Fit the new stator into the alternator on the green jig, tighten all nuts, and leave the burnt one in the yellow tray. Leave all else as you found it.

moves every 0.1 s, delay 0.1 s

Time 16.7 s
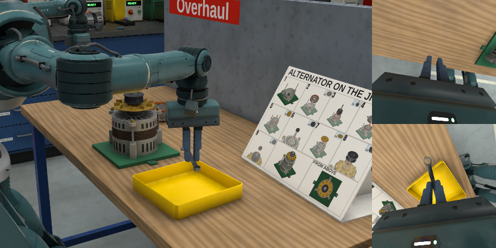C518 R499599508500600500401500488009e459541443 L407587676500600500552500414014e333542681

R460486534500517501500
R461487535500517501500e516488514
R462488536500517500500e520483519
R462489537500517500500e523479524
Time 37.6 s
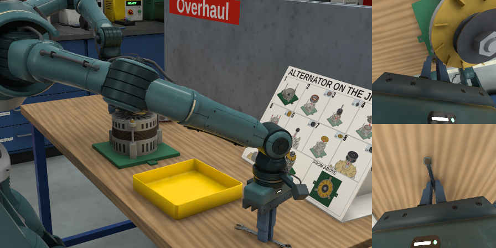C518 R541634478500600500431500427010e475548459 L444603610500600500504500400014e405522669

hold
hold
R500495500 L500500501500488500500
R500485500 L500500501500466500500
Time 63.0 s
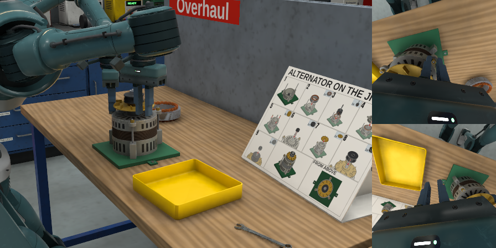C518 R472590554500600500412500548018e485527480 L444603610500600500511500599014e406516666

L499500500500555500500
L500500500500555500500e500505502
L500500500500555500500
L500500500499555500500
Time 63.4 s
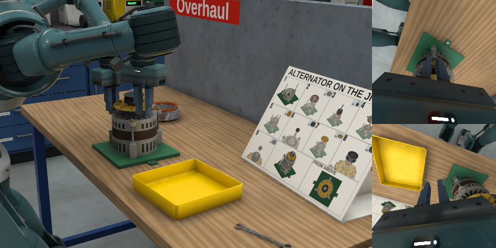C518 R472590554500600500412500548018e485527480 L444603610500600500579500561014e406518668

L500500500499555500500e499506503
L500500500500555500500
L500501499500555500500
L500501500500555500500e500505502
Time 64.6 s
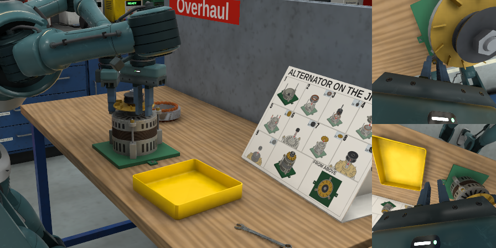C518 R472590554500600500412500548018e484527480 L444603610500600500483500401014e405525670

L500497500
hold
hold
L500500500
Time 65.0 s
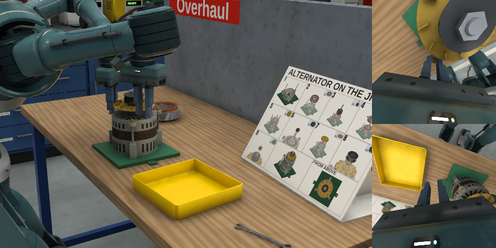C518 R472590554500600500412500548018e484527480 L444602610500600500472500404014e405525670

hold
L500500500500500500486
hold
hold
hold
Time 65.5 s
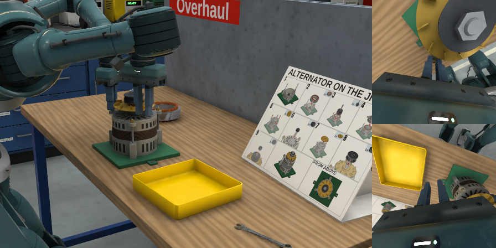C518 R472590554500600500412500548018e484527480 L444602610500600500472500404009e405525670

L500500501500487500500
L500500501500466500500e501495497
L500500501500450500500
L500500501501444500500
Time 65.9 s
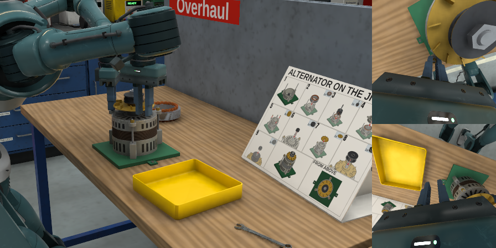C518 R472590554500600500412500548018e485527480 L444602610500600500513500401009e405523670

L500500501501444500500e501493497
L500500501500444500500
L500500501501443500500
L500500501501443500500
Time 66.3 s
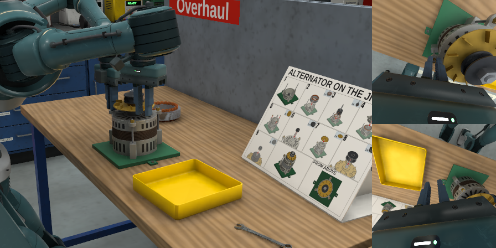C518 R472590554500600500412500548018e485527480 L444602610500600500582500442009e405521669

L500500501500444500500e500493497
L500500501500444500500
L500500501501444501500
L500500501501444501500e501493497
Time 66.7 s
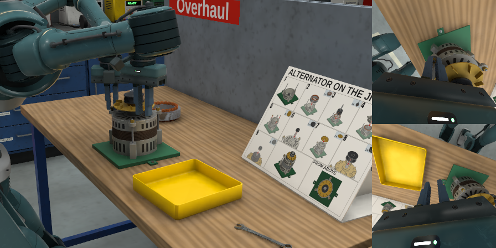C518 R472590554500600500412500548018e485527480 L444602610500600500598500520009e405519668

L500500501501444500500
L500500501501444500500e500491496
L500500501500444500500
L500500501501444500500
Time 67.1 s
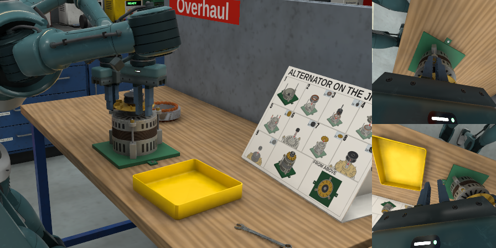C518 R472590554500600500412500548018e485527480 L444602610500600499552500585009e405516667

L500500501501444500500e501491495
L500500501500444500500
L500500501501444501500e501490495
L500500501501444501500
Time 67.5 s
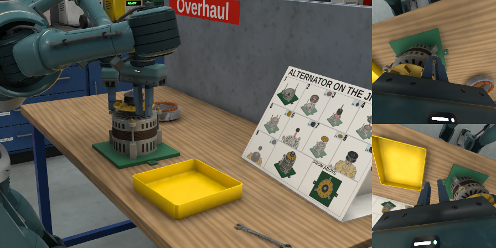C518 R472590554500600500412500548018e485527480 L444602610500600500473500596009e406513665

L500500501501444500500
L500500501501445500500e501489493
L500499501500457500500
L500497500500478500500
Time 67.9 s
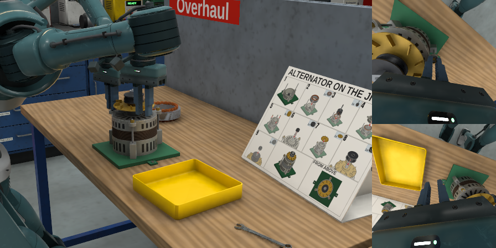C518 R472590554500600500412500548018e485527480 L444602610500600500415500553009e406509662

L500495500
L500493500
L500493500
hold
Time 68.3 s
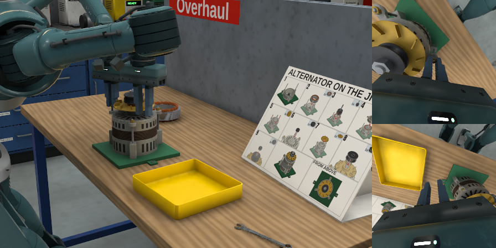C518 R472590554500600500412500548018e485527480 L444600610500600500412500548009e405507663

hold
L500500500
hold
R498500505500500500495 L500496501500499500500
R493501513 L499490503500498500500
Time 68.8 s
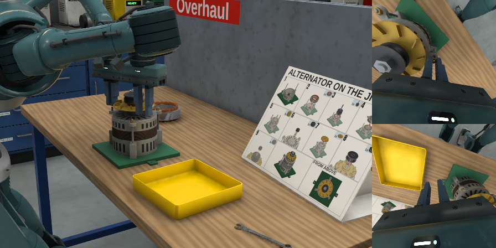C518 R472590555500600500412500548015e485527481 L444599610500600500412500547009e404507663

R488502523 L498489511500496500500
R484502533 L496494523500494500500
R481502539 L495503536500491500500
R480502539e504494548 L496511544500488500500e473520526
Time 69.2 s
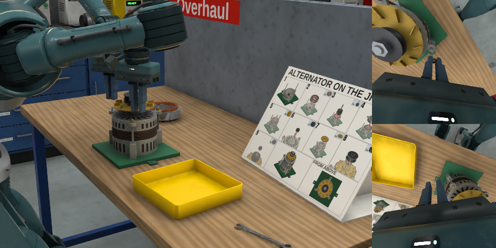C518 R466591568500600500412500548013e488526496 L443597619500600500408500539009e396507668

R483502533e501495540 L499518547500487500500e473534530
R488502524e500497529 L504522547500487500500e477538526
R493501514 L509524546501486500500e485534518
L513527543501486500500e493527511
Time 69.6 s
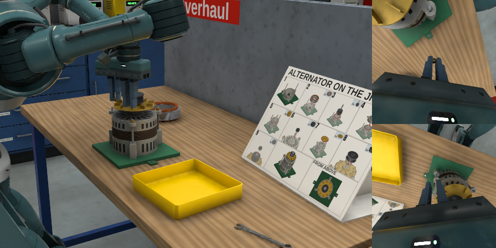C518 R460592579500600500412500548013e489524509 L444605639500600500402500520009e387522679

R500500501 L516530539501486500500e498528508
L519532536500487500500e505527504
L518536531500487500500
L515539524501487499500
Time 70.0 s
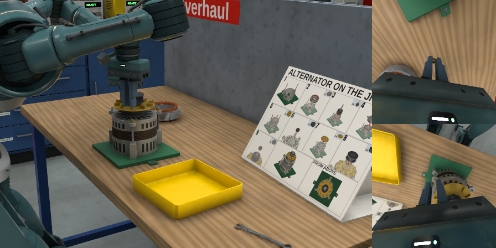C518 R460592579500600500412500548013e488524510 L452619655499600499400499500009e388533681

L511537515501490499500
L505530506500495499500
L502521501500498500500
L500513500
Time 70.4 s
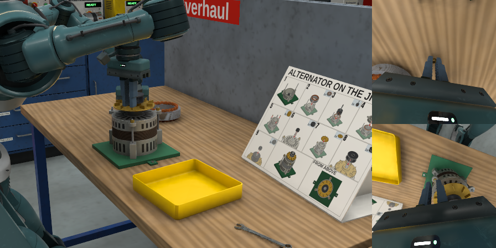C518 R460592579500600500412500548013e488524510 L454632659500600500400500490009e393540680

L500507500
hold
hold
L500503500500500500500
hold
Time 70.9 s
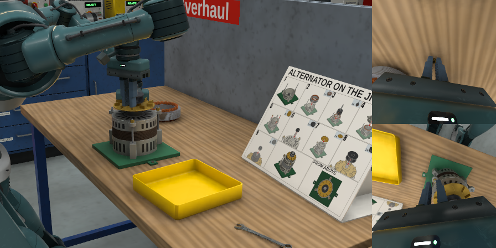C518 R460592579500600500412500548013e488524510 L455633659500600500400500490009e393540680

L500503500500500500510
L500503500500500500509
hold
hold
R501503501 L502501500
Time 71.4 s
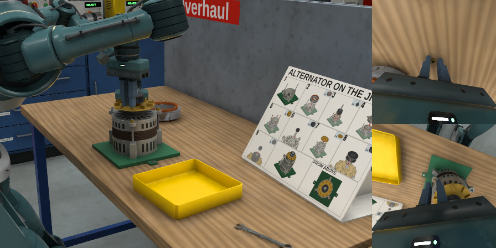C518 R460592579500600500412500548013e488524510 L454633659500600500400500490017e393540680

R500509501 L502498500
R500513501 L502493500
R500514500 L500486499
R500514499 L499480500
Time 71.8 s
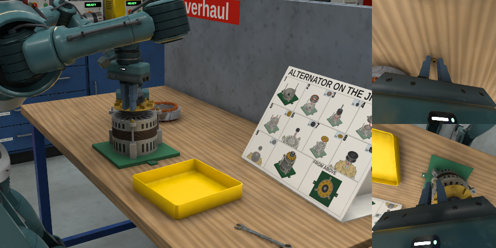C518 R460596579500600500412500548013e489526510 L455632659500600500400500490018e392539680

R499515499 L500478500
R500514500 L500480500
R501511501 L500484500e497489500
R501508502 L500490500
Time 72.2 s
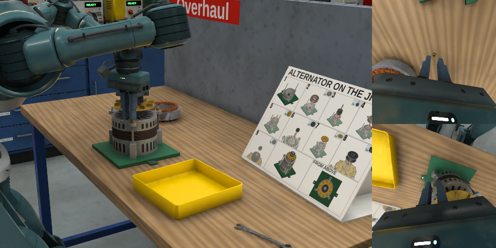C518 R460601579500600500412500548013e490529511 L454623659500600500400500490018e390535681

R502507504 L500496499
R503505506
R504503507
R503501505
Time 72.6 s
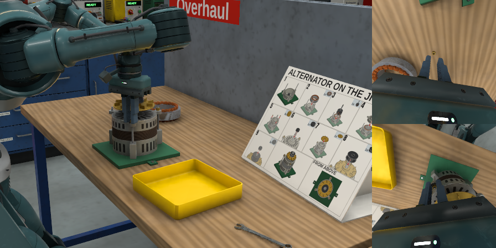C518 R461604581500600500412500548013e490531513 L454621659500600500400500490018e390534680

hold
hold
hold
R500500500500500500487 L500500500500500500496
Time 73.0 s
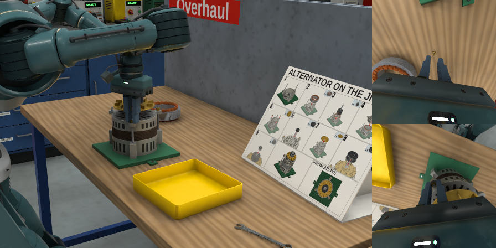C518 R462604582500600500412500547013e490531514 L454621659500600500400500490018e390534680

hold
hold
hold
R500500500500489500500 L502496499500511500500
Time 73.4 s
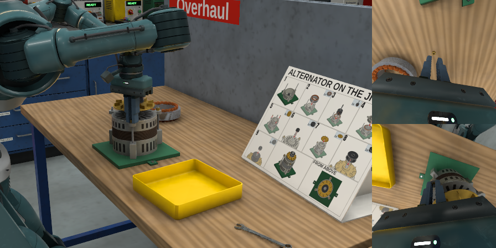C518 R461604582500600500412500548009e490531514 L454621659500600500400500490014e390534680

R500500500500468500500 L503491496500530500500
R500500500500453500500 L505486494500545500500
R500500500500448500500e500501500 L505485493500550500500
R500500500500448501500 L505485493500551500500
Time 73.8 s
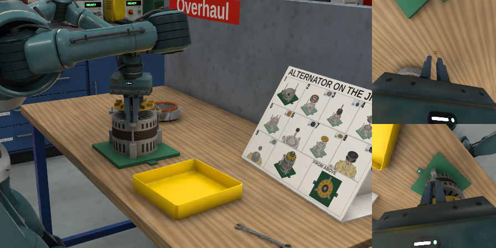C518 R461604582500600500400500491009e490532513 L456616657500600500411500545014e390533680

R500500500500448500500 L505485493499552500500
R500500500500448500500 L505485493499552500500e505494497
R501500500500448500500 L505485493500552500500
R501501500500447500500e500500500 L505485493500552500500
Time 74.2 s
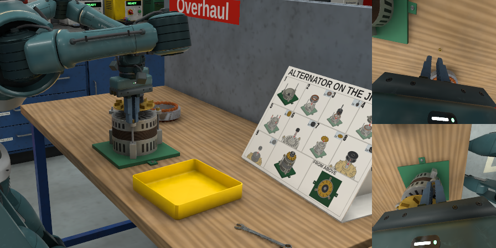C518 R461604582500600500434500425009e490533513 L458609654500600500466500594014e391531679

R501501500500447500500 L505486493500552500500
R501501500500448500500 L506486493500551500500
R501501500500448500500 L505486493500551500500
R501501500500447500500 L505485493499552500500e504494497
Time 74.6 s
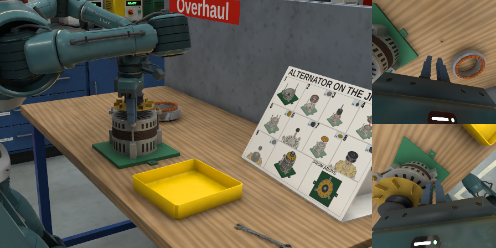C518 R461604582500600500506500400009e490534513 L460603651500600500540500592014e393530679

R501501500500447500500 L505485493499552500500e504494497
R501501500500448500500 L506485494500551500500
R501501500500448500500 L505485493500551500500
R501501501500448500500e500498500 L505485493500552500500
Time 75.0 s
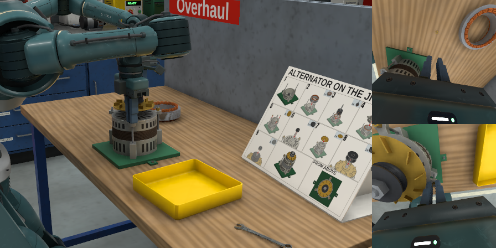C518 R461604582500600500574500432009e490535513 L462597648500600500592500539014e394528677

R501501501500448500500 L505485493500552500500
R501501501500448500500 L505486494500550500500
R501501501500447500500 L505487494500547501500e506496496
R500501501500459500500 L504491496500535501500e505497497
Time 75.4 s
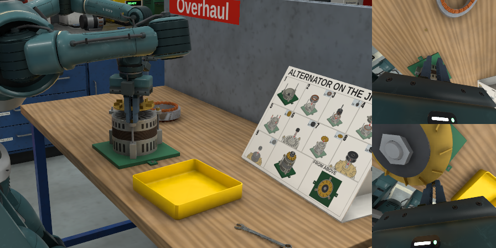C518 R461604582500600500600500502009e490535513 L464591645500600500595500468014e396527676

R500501501500479500500 L502495498500517500500e501498499
hold
hold
hold
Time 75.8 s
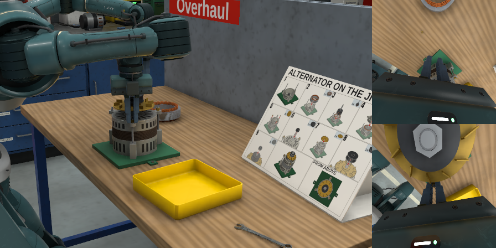C518 R461604582500600500598500521009e490535513 L465589644500600500589500454014e397527676

L501500500500500500500
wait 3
R500501501500500500510
R500501501500500500505
hold
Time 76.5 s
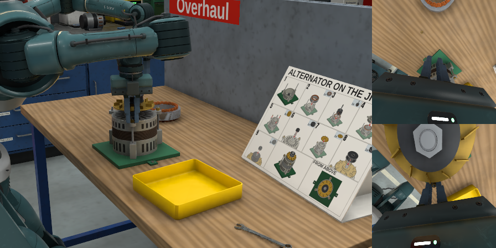C518 R462604582500600500598500521018e490535513 L465589644500600500589500454014e397527676

hold
R500500500500513500500
R500500500500534500500
R500500500500549500500
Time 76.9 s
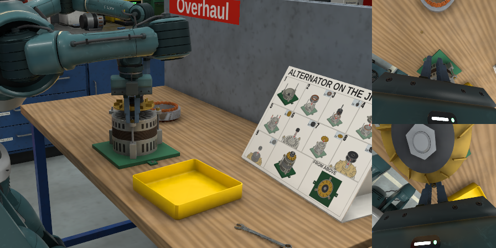C518 R461604582500600500600500498014e490535513 L465589644500600500589500454014e397527676

R500500500500554500500e500496499
R500500500500555500500
R500500500500555500500
R500500499500555500500
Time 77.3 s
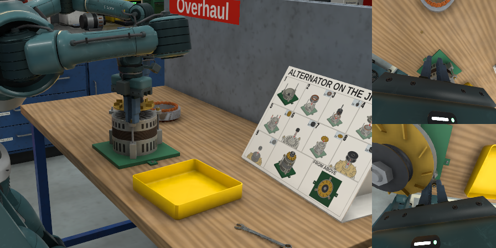C518 R461604582500600500569500428014e490534513 L465589644500600500589500454014e397527676

R500500500500555500500
R500500500500555500500e499497502
R500500500500555500500
R500500500500555500500
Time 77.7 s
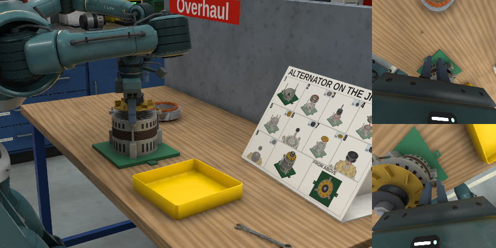C518 R461604582500600500495500400014e490533513 L465589644500600500589500454014e397527676

R500501500500555500500
R500500500500555500500e499497502
R500500500500555500500
R500500500500555500500
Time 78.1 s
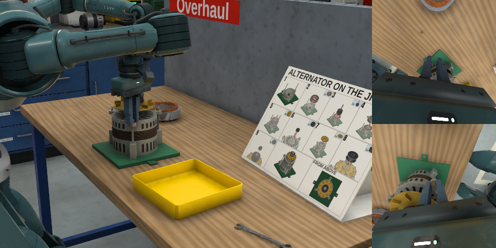C518 R461604582500600500425500434014e490533513 L465589644500600500589500454014e397527676

R500500500500555500500
R500500500500555500500e499495501
R500500500500555500500
R500500500500555500500
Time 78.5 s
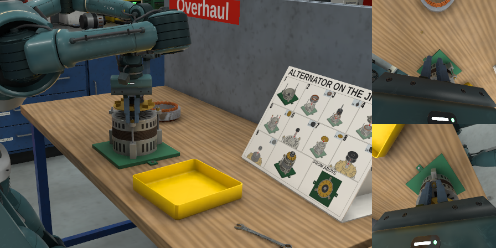C518 R461604582500600500400500509014e490531514 L465589644500600500589500454014e397527676

R500500500500555500500 L500500500
R500500500500555500500
R500500500500555500500e499495501
R500500500499555500500
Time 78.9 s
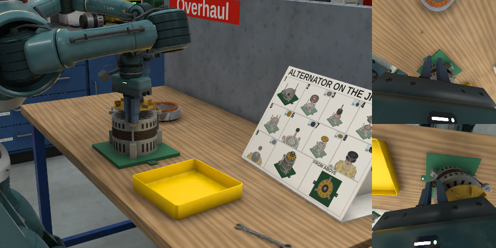C518 R461604582500600500437499578014e490530514 L465589644500600500589500454014e397527676

R500500500499555500500
R500500500500555500500
R500500500500555499500
R500500500500543500500e499495501
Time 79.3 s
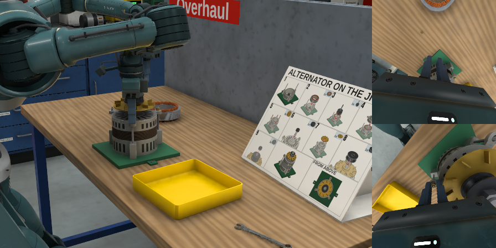C518 R461604582500600500513500599014e489529514 L465589644500600500589500454014e397527676

R500500500500522500500
hold
hold
hold
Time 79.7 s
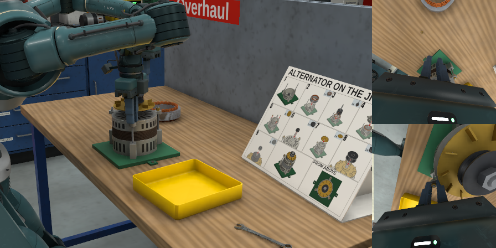C518 R461604582500600500532500595014e489528514 L465589644500600500589500454014e397527676

R500500500500499500486
hold
R500500500500500500500
hold
R500500500500488500500
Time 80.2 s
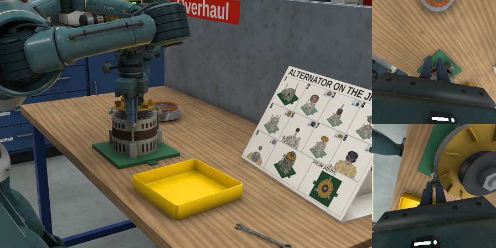C518 R461604582500600500531500595009e489528514 L465589644500600500589500454014e397527676

R500500500500467500500
R500500500500451500500
R500500500500446500500
R500500500500445500500
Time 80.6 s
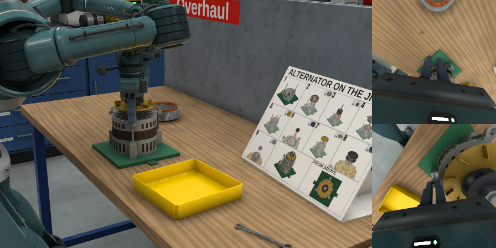C518 R461604582500600500481500598009e490530514 L465589644500600500589500454014e397527676

R500500500500445500500e500501500
R500500500500445500500
R500500500500445500500
R500500500500445501500
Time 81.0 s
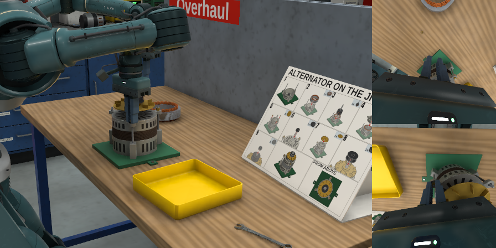C518 R461604582500600500416500554009e490531514 L465589644500600500589500454014e397527676

R500500500500445501500e500502500
R500501500500445500500
R500501500500445500500
R500501500500445500500
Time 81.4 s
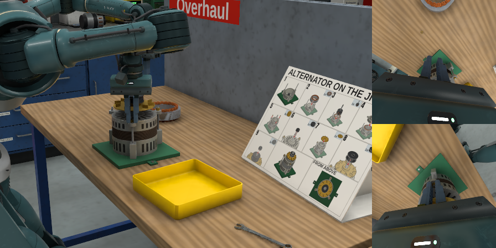C518 R461604582500600500403500477009e490532513 L465589644500600500589500454014e397527676

R500501500500445500500e500502501
R500501500500445500500
R500501500500445500500
R500501500500445500500
